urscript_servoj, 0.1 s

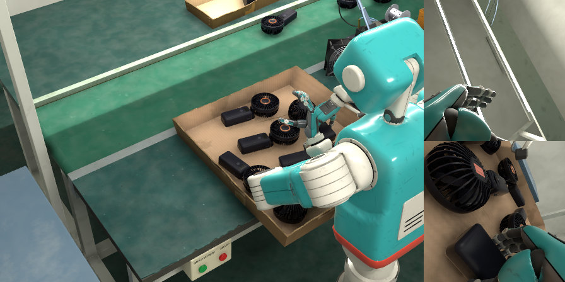R joints 51 49 -54 72 99 -62 -80, 386 -190 29, 14 -1 -99, 13 99 1, 40, tips 10 1 82, 14 51 83, 2 51 83, -9 51 80, -18 52 73. L joints 51 6 -96 88 -88 -97 36, 354 -28 206, 76 55 34, -19 69 -69, 63, tips 10 5 82, 14 -67 83, 2 -67 83, -8 -67 80, -18 -66 69. Torso joints 314. Camera -444 731 1083, 62 -41 -67, -57 -82 -1
servoj([0.8826, 0.8467, -0.9349, 1.2593, 1.7231, -1.0837, -1.4039]) # right
rq_move(95) # right
set_thumb([0.010, 0.001, 0.082]) # right
set_index([0.014, 0.051, 0.083]) # right
set_middle([0.002, 0.051, 0.083]) # right
set_ring([-0.009, 0.051, 0.080]) # right
set_little([-0.018, 0.052, 0.073]) # right
servoj([0.8931, 0.1090, -1.6718, 1.5436, -1.5392, -1.6917, 0.6241]) # left
rq_move(3) # left
set_thumb([0.010, 0.005, 0.082]) # left
set_index([0.014, -0.067, 0.083]) # left
set_middle([0.002, -0.067, 0.083]) # left
set_ring([-0.008, -0.067, 0.080]) # left
set_little([-0.018, -0.066, 0.069]) # left
set_torso([0.314])

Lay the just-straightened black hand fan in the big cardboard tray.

servoj([0.8881, 0.8565, -0.9324, 1.2796, 1.7224, -1.0899, -1.3867]) # right
rq_move(12) # right
set_thumb([0.010, -0.008, 0.081]) # right
set_index([0.014, 0.066, 0.083]) # right
set_middle([0.002, 0.064, 0.083]) # right
set_ring([-0.009, 0.064, 0.080]) # right
set_little([-0.018, 0.062, 0.071]) # right
servoj([0.8928, 0.1096, -1.6718, 1.5447, -1.5390, -1.6918, 0.6237]) # left
set_thumb([0.010, 0.006, 0.082]) # left
set_index([0.013, -0.067, 0.082]) # left
set_middle([0.003, -0.067, 0.082]) # left
set_ring([-0.008, -0.068, 0.080]) # left
set_little([-0.019, -0.067, 0.068]) # left
